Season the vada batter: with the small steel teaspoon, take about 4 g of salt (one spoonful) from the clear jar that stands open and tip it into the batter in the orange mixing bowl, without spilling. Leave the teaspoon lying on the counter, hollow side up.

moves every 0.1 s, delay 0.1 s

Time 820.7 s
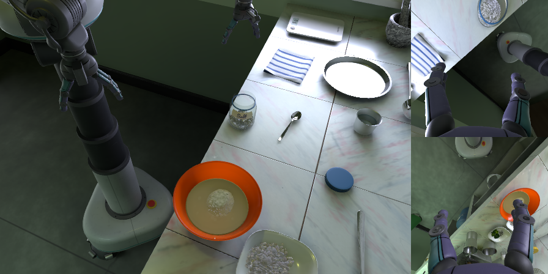C550 R446599356500600500593500537083t500450596i508549597m492549597e396537371 L522623445500600500407500463083t500550596i508451597m492451597e494536423

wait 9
L500500499
L504499495500504500500t500496500i500504500m500504500
L509498489500508500500t500493500i500507500m500507500
L517497479500515500500t500490497i500510497m500510497
L524495469500522500500t500489493i500510493m500510493
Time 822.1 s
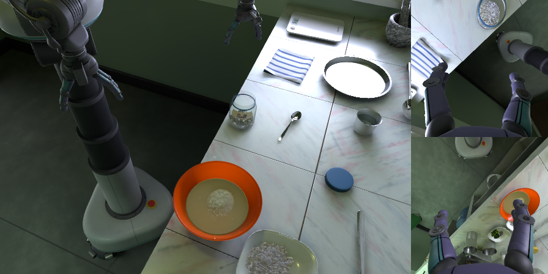C550 R446599356500600500593500537083t500450596i508549597m492549597e396537371 L525622441500600500404500471077t500545596i508456597m492456597e494538421

L531494460500528500500t500491492i500511491m500511491
L536494454500532500500t500491491i500510491m500510491
L539494452500533500500t500491493i500510493m500510493
L538494452499533500500t500490496i500510496m500510496
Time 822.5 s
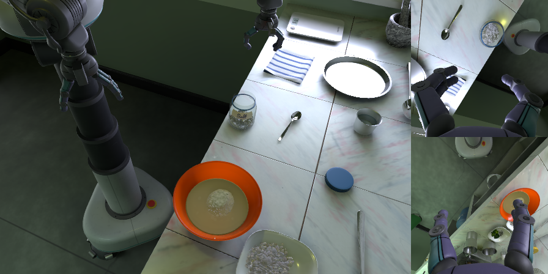C550 R446599356500600500593500537083t500450596i508549597m492549597e396537371 L539620423500600500401500513050t500532587i508471587m492471587e496544414

L534494457499530500500t500492498i500510498m500510498
L528494465500525499500t500491500i500505500m500505500
L520495475500518499500t500493500i500505500m500505500
L513497484499511500500t500498500i500504500m500504500
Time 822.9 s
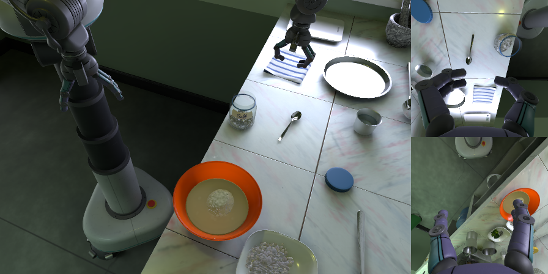C550 R446599356500600500593500537083t500450596i508549597m492549597e396537371 L552618406500600501415500552030t500521584i508480585m492480585e501555413

L507498492499505500500t500500499
Lt500499500
Lt500497500
Lt500497499i500504499m500504499
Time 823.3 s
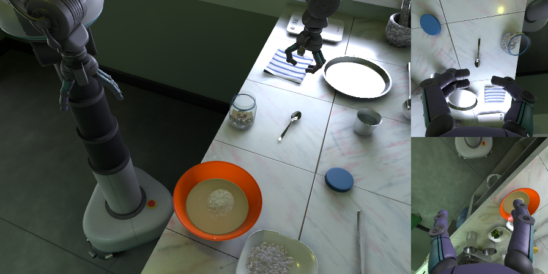C550 R446599356500600500593500537083t500450596i508549597m492549597e396537371 L555617403500600500418500558024t500519584i508484585m492484585e503558414

Lt500499500i500501500m500501500
R499502500 L500503500t500499499i500502499m500502499e499504498
R499507500e500507500 L500508500t500499500i500499500m500499500e499509497
R500513500e500513500 L499513500e499513498
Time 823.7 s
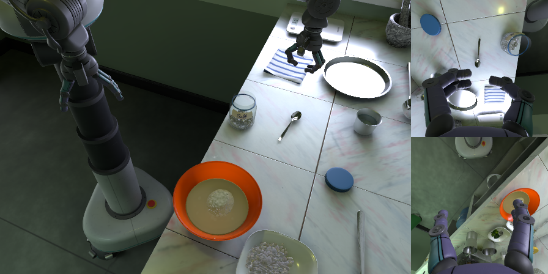C550 R446600356500600500593500537083t500450596i508549597m492549597e396538371 L555618403500600500418500558020t500517584i508486584m492486584e502560413

R500518501e500518500 L500517501e499517500
R500522501e500521500 L500522501e500521500
R500525500e501522499 L500525500e501523500
R499523500e501521499 L500523500e500521500
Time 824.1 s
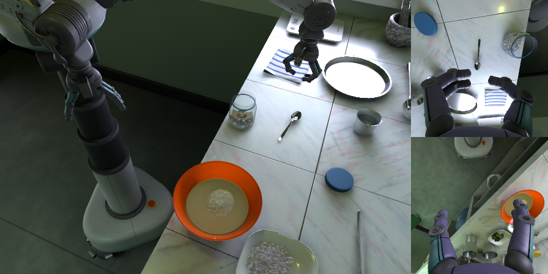C550 R446609357500600500593500537083t500450596i508549597m492549597e397547371 L555627403500600500418500558020t500516584i508485584m492485584e503568413

R499519500e500519500 L500519500e500519500
R500518500e500519501 L499518500e499518500
R500520500e500520500 L499519500e500519500
R500519500e500520500 L500519500e500520500
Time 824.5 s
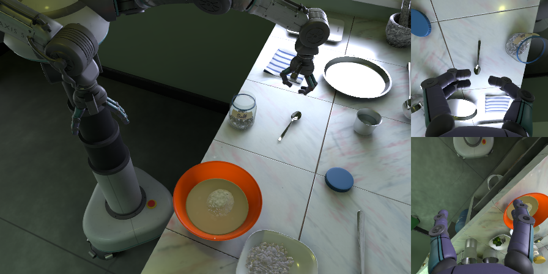C550 R446618356500600500593500537083t500450596i508549597m492549597e397555371 L555636403500600500418500558020t500516584i508485584m492485584e503577413

R500518500e499519500 L500518500e500520500
R500519500e500520500 L500519501e500520500
R499519500e500520500 L500519501e500519500
R499520501e500520500 L500520500e500520500
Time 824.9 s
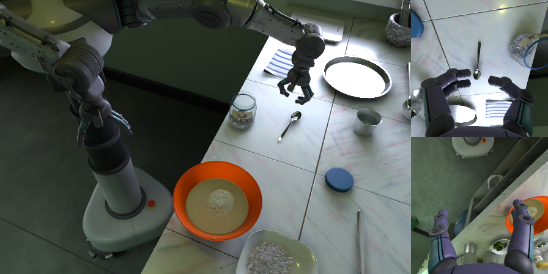C550 R446627356500600500593500537083t500450596i508549597m492549597e397564371 L555644403500600500418500558020t500516584i508485584m492485584e503585413

R500519501e500520500 L500519500e500519500
R500519500e500520500 L500519500e500519500
R500519500e500520500 L500519500e500519500
R499519500e500520501 L499519500e499519500
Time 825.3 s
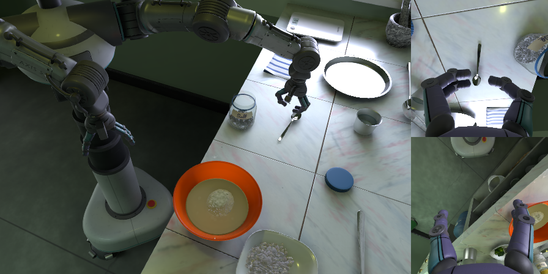C550 R446634356500600500593500537083t500450596i508549597m492549597e397570371 L555652403500600500418500558020t500516584i508485584m492485584e503592413

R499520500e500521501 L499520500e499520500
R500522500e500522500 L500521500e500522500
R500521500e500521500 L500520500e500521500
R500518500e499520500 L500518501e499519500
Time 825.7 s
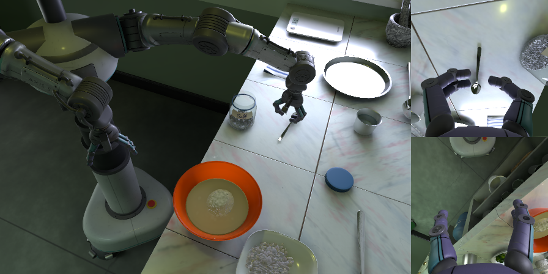C550 R446644356500600500593500537083t500450596i508549597m492549597e397582371 L555662403500600500418500558020t500516584i508485584m492485584e503603413

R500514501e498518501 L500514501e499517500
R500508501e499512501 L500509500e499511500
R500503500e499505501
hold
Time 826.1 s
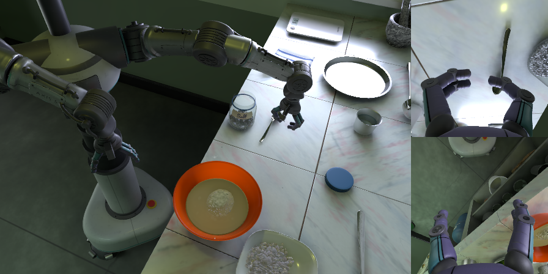C550 R446649357500600500593500537083t500450596i508549597m492549597e396587371 L555667403500600500418500558020t500516584i508485584m492485584e502608413

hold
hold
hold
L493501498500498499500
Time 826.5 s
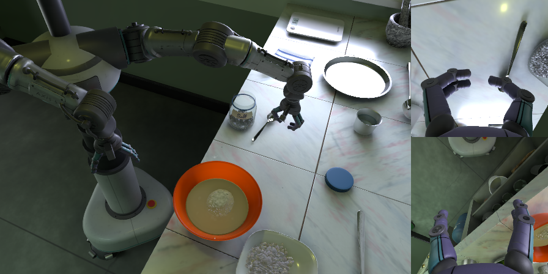C550 R446649356500600500593500537083t500450596i508549597m492549597e396587371 L555667403500600500418500558020t500516584i508485584m492485584e502608413

L485503496500494499500
R499500500 L475505492500490499500
L468507491499486499500
L469510495499486499500
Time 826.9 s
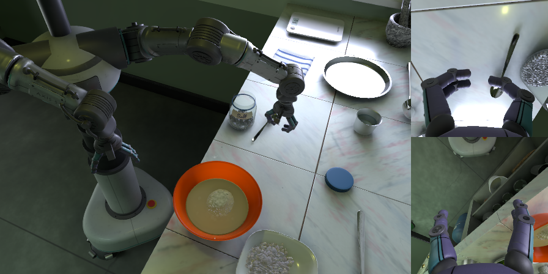C550 R446649356500600500593500537083t500450596i508549597m492549597e396587371 L547669401501600500413501548020t500516584i508485584m492485584e496601408

L474512499500488499500
L481514502500491499500
L486515504500493500500
L493513503
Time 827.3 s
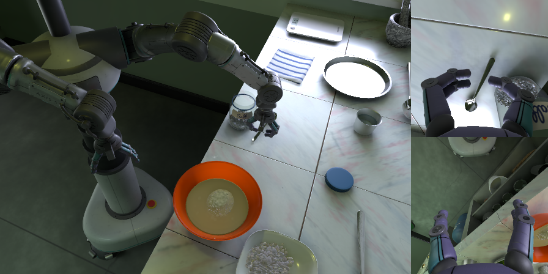C550 R446649356500600500593500537083t500450596i508549597m492549597e396587371 L537674401503600499406503533020t500516584i508485584m492485584e491598405

L497511501
L499510500500500500500
L500509500
L500507500
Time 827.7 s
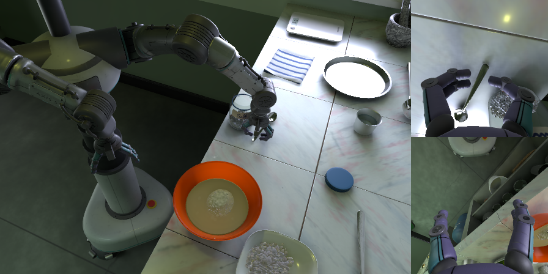C550 R446649356500600500593500537083t500450596i508549597m492549597e396587371 L536679401503600499405503531020t500516584i508485584m492485584e493600404

L500505500
hold
Lt500501501
hold
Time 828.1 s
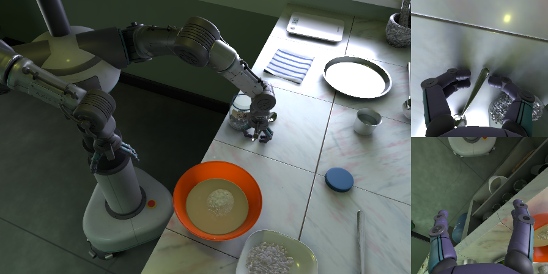C550 R446649356500600500593500537083t500450596i508549597m492549597e396587371 L536681401503600499405503531020t500516583i508485584m492485584e493601404

Lt500501502i500499501m500499501
L501502500
L503501499500499500500
L507501497500498500500
L512501494500497500500t500501502
L516501493500495500500
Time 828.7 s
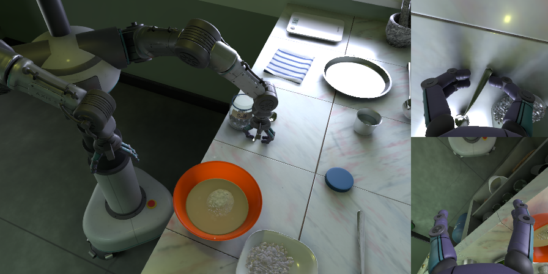C550 R446649356500600500593500537083t500450596i508549597m492549597e396587371 L538680400502600499404503529021t500517584i508484585m492484585e494603404

L518501493500493500500
L519501493500491500500t500500502
L519501495500488500500
L520501497500485500500
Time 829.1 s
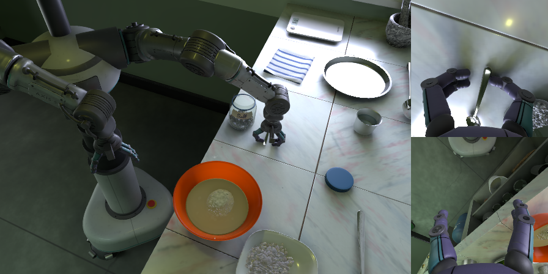C550 R446649356500600500593500537083t500450596i508549597m492549597e396587371 L546680397502600500401502516022t500517584i508484585m492484585e497610404

L520502499500482499500
L519502500500481499500
L515502501500484500500t500499502
L511502502500488500500
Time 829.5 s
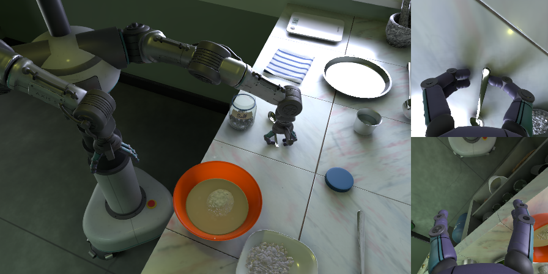C550 R446649356500600500593500537083t500450596i508549597m492549597e396587371 L553680397502600500400502491022t500517584i508484585m492484585e501618407

Lt500499501
L501501501500498500500
L499499500500499501500
L497497500500500502500
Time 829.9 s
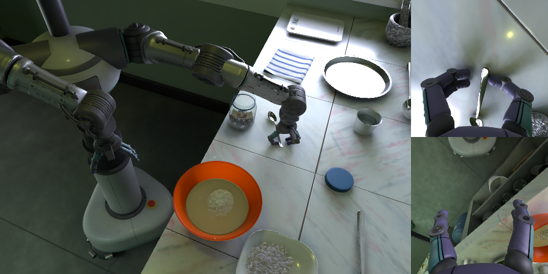C550 R446649356500600500593500537083t500450596i508549597m492549597e396587371 L554680397502600500401502485021t500516584i508484585m492484585e502619408

L497497500
L498498500500500501500t500500499
hold
hold
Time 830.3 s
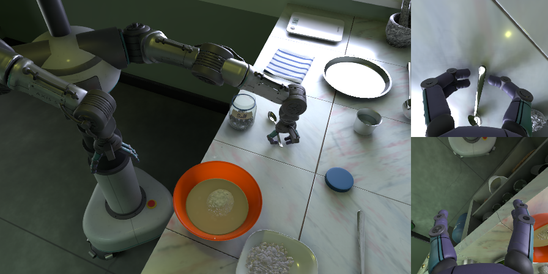C550 R446649356500600500593500537083t500450596i508549597m492549597e396587371 L553679397500600500401500485021t500516585i508484585m492484585e502618408

L499498504499502502500
L498496509499503503500t500501500
L497497517499502502500
L497499522
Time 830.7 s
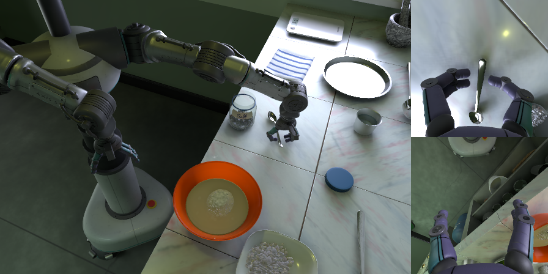C550 R446649356500600500593500537083t500450596i508549597m492549597e396587371 L553679399497600499401497488021t500516584i508484585m492484585e502617409

L497500523
L497501522e499492502
L498501516
L498501508
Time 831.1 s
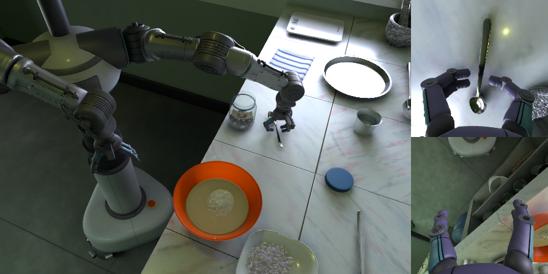C550 R446649356500600500593500537083t500450596i508549597m492549597e396587371 L552679409497600499401497488022t500517584i508484585m492484585e503612411

L496501503
L493500500
L492499499
L493499500
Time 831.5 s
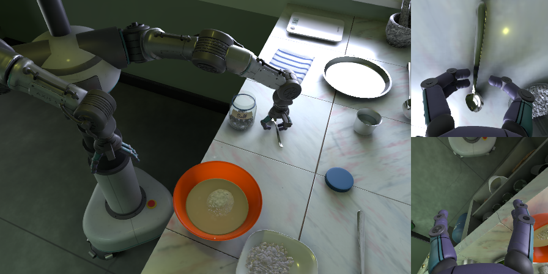C550 R446649356500600500593500537083t500450596i508549597m492549597e396587371 L549679410497600499401497488022t500517584i508484585m492484585e501610410

L496500500
L499500499
L503500498
L506500496
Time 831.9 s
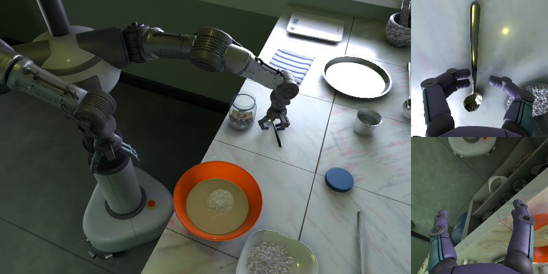C550 R446649356500600500593500537083t500450596i508549597m492549597e396587371 L549679409497600499401497488022t500517584i508484585m492484585e501610410

L508500491
L509500485
L507499480
L504499477
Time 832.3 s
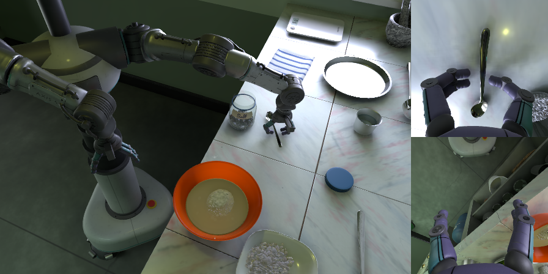C550 R446649356500600500593500537083t500450596i508549597m492549597e396587371 L552679403497600499401497488022t500517584i508484585m492484585e502615409

L502501478
L501502483
L501503490
L501503497
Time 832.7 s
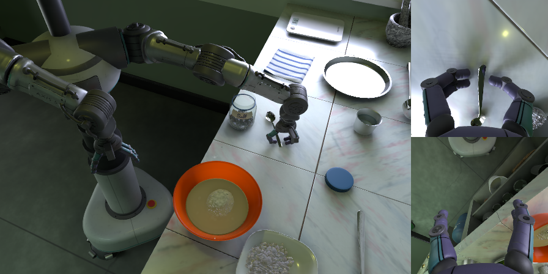C550 R446649356500600500593500537083t500450596i508549597m492549597e396587371 L553680396497600499401497488022t500517584i508484585m492484585e503620409

L500502500
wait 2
Lt500496500i500504500m500503500
Lt500495500i500505500m500505500
Li500505500
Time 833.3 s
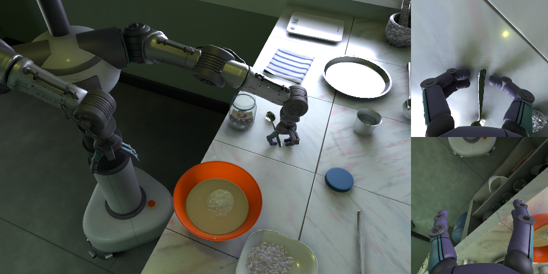C550 R446649356500600500593500537083t500450596i508549597m492549597e396587371 L553680396497600499401497488019t500515584i508485585m492485584e503621409

Lt500497499i500505500m500505500
Lt500497500i500505501m500504501
Lm500504501
Lt500497500i500505500m500504500
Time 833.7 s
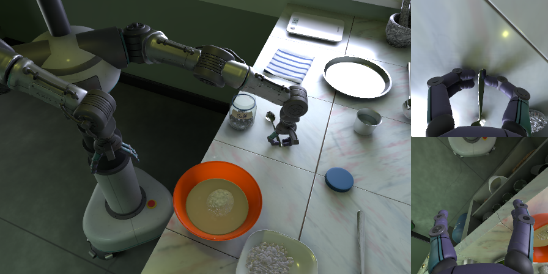C550 R446649356500600500593500537083t500450596i508549597m492549597e396587371 L553680396497600499401497488009t500511584i508491584m492490584e503621409

Lt500496500i500505500m500505500
Lt500501500i500501500m500505500
Lt500500499m500500501
Lt500496497i500503498m500502498
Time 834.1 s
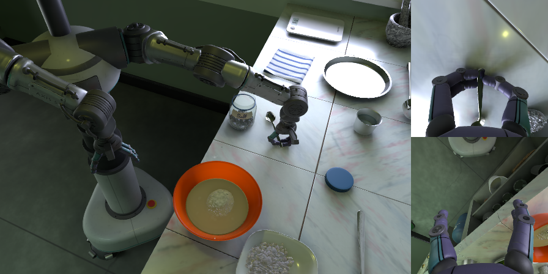C550 R446649356500600500593500537083t500450596i508549597m492549597e396587371 L553680396497600499401497488005t500510585i508493585m492494585e503621409

hold
Li500503499
Lt500495498i500504499m500503499
Lt500495497
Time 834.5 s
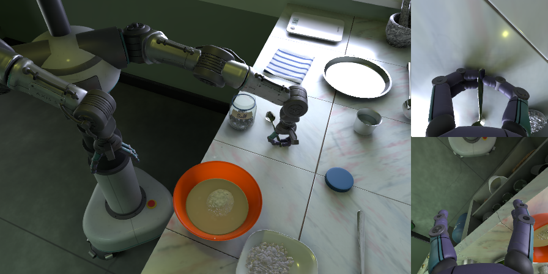C550 R446649356500600500593500537083t500450596i508549597m492549597e396587371 L553680396497600499401497488004t500510584i508494584m492494584e503621409

Lt500494497i500505498m500504499
Lt500493496m500504498
Lt500492495i500506497
L500500500m500505497
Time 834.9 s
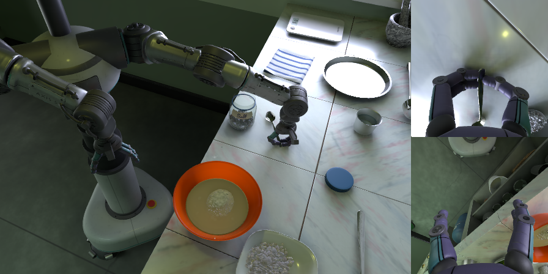C550 R446649356500600500593500537083t500450596i508549597m492549597e396587371 L553680396497600499401497488004t500509584i508494584m492495584e503621409

L500498500
L500497500t500491494i500507497m500506498
Lt500490492m500505498
Lt500489491
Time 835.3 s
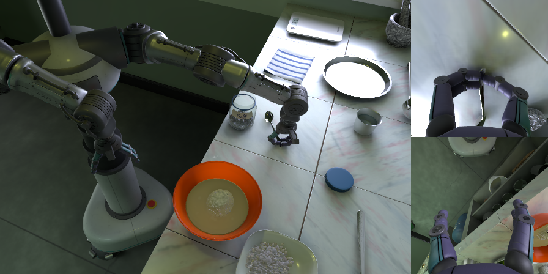C550 R446649356500600500593500537083t500450596i508549597m492549597e396587371 L553680396497600499401497488000t500508584i508497582m492498582e503620409

Lt500489491i500506498m500504499
Li500507497m500506498
Lt500489492m500506497
Li500508496m500507496
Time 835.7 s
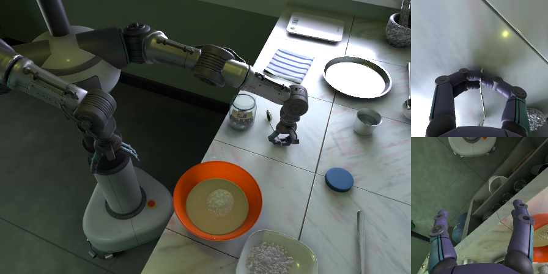C550 R446649356500600500593500537083t500450596i508549597m492549597e396587371 L553680396497600499401497488000t500507584i508497584m492497584e503620409

R500498500 L500498501
R500493500e500494500 L500493501e500494500
R500486500e500486500 L500486500e500487500
R499480500e500480500 L499480500e500480500
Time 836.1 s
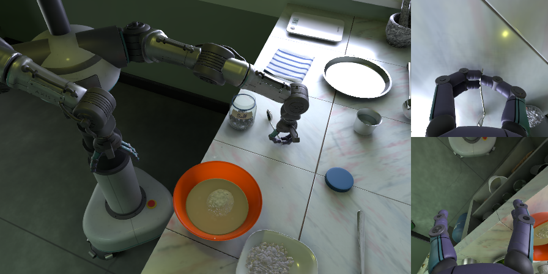C550 R446646356500600500593500537083t500450596i508549597m492549597e396584371 L553676396497600499401497488000t500507584i508497584m492497584e503617409

R499475500e499478501 L499475500e499476500
R500474501e499478501 L500474500e499477499
R500477501e500479500 L500477500e500479500
R500480500e500480499 L500480500e500480500
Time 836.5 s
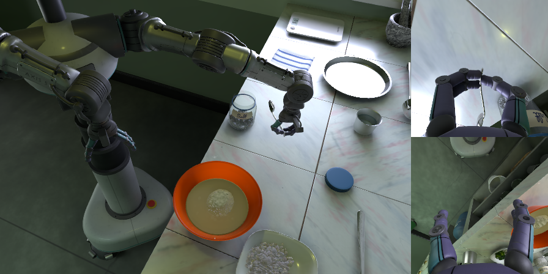C550 R446636357500600500593500537083t500450596i508549597m492549597e396574371 L553666396497600499401497488000t500506584i508497584m492497584e502607409

R500481500e500480500 L500480500e500480500
R500480500e500480500 L500480500t500489490e500480500
R499479500e500479500 L500479500e500479500
R499479500e500479500 L499479501e500479500
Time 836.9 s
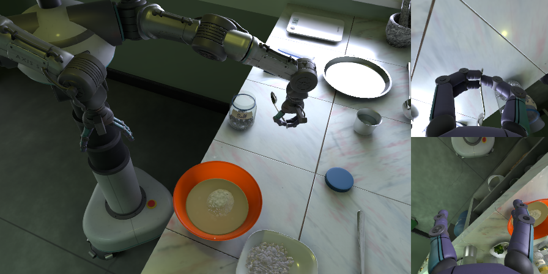C550 R446627356500600500593500537083t500450596i508549597m492549597e396566371 L553657396497600499401497488000t500506584i508497584m492497584e503598409

R500480500e500480500 L499480500e500480500
R500480500e500480500 L500480500e500481500
R500481501e501480500 L500481500e500481500
R500486501e501482499 L500486500e501484500
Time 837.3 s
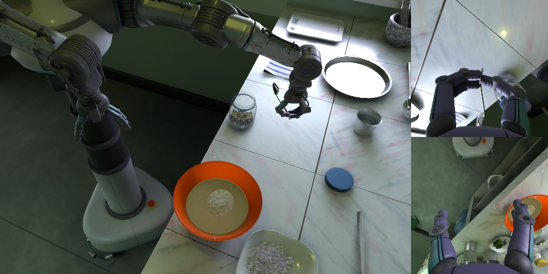C550 R446618356500600500593500537083t500450596i508549597m492549597e396557371 L553649396497600499401497488000t500506584i508497584m492497584e503590409

Re501490499 L500493501
hold
R499499500
hold
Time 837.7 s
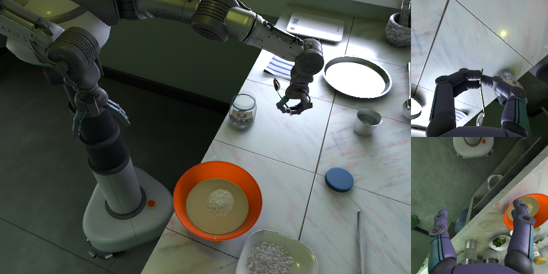C550 R446617356500600500593500537083t500450596i508549597m492549597e396554371 L553647396497600499401497488000t500506584i508497584m492497584e503588409

L499499500
hold
L503498504501499498500
L507496509502497495500
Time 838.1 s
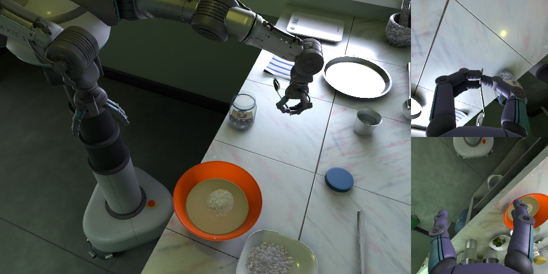C550 R446617356500600500593500537083t500450596i508549597m492549597e396554371 L554647397498600500401498488000t500506584i508497584m492497584e503587409

L515492520505494490500
L523488531507490485500
L528485538508488481500
L530484541509487479500
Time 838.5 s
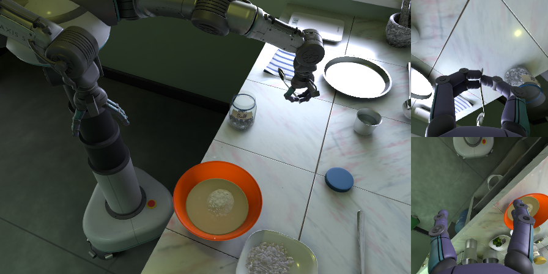C550 R446617356500600500593500537083t500450596i508549597m492549597e396554371 L563643409518598509405519476000t500506584i508497584m492497584e503584410

R500500500 L530481543509488478500
L528479545508489477500
L525478546507491477500i500508497
L522476545506492477500
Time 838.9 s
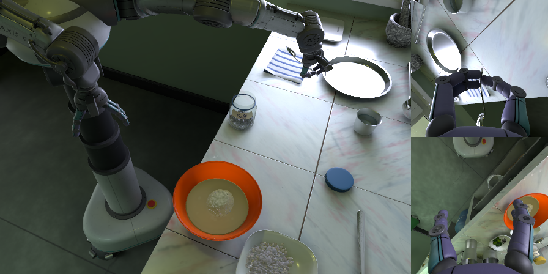C550 R446617356500600500593500537083t500450596i508549597m492549597e396554371 L576634428546585525422552465000t500506584i508497584m492497584e503581411

L520475545504495476500
L518474546503497475500
L512478542500500477500
L505482535497503480500
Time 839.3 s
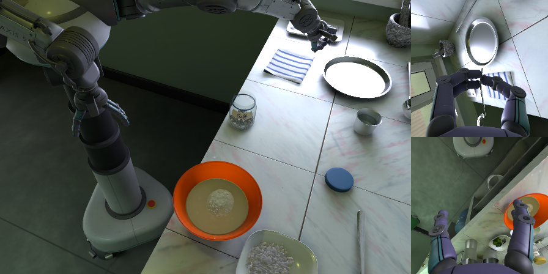C550 R446617356500600500593500537083t500450596i508549597m492549597e396554371 L583623447571564531447577464000t500506584i508497585m492497584e505573419

L501487528495505483500
L497493518492507487500
L493497509490509490500
L492499505490509491500e492494545
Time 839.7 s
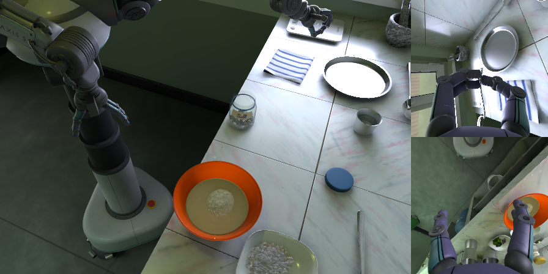C550 R446617357500600500593500537083t500450596i508549597m492549597e396554371 L582620456584551517459582459000t500506584i508497585m492497584e503563446

L490500504488510492500e494496520
L485502499485511495500e496495505
L481505494482513499500e497495502
L475508490478515501500e498497502
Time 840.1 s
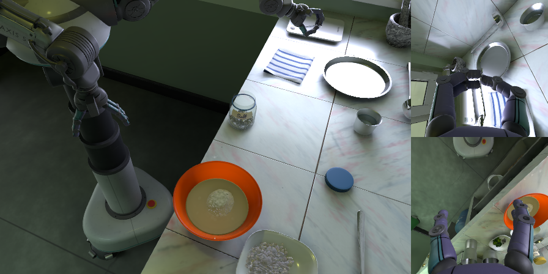C550 R446617356500600500593500537083t500450596i508549597m492549597e396554371 L577621455589545492458575449000t500506584i508497585m492497584e501561452

L468509485473516503500e498499503
L464508480470516505500e499500501
L463505479470515507500e501501498
L462502479471514508500e503503495
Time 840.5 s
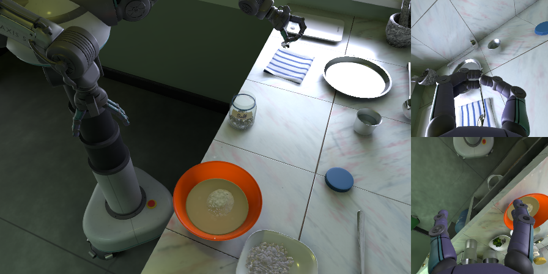C550 R446617356500600500593500537083t500450596i508549597m492549597e396554371 L562625447580540455440547435000t500506584i508497585m492497584e501561452

L461499480470513509500e505505493
L462495481470513510500i500508495m500507496e506507492
L464492482471512510500e507508491
L465490484472511510500e506509492
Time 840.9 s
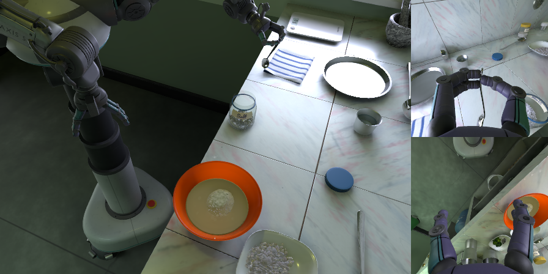C550 R446617356500600500593500537083t500450596i508549597m492549597e396554371 L545623438564524427424508436000t500506584i508497585m492497584e503563449

L467489486473511510500e504507498
L473490488477509509500
L481493492484506506500
L489496496492503503500
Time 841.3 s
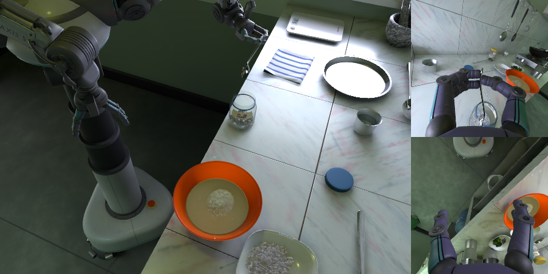C550 R446617356500600500593500537083t500450596i508549597m492549597e396554371 L533619433552505415417478448000t500506584i508497585m492497584e505566449

hold
hold
hold
R500498500 L500500500
R500495500e500495500 Le502500503
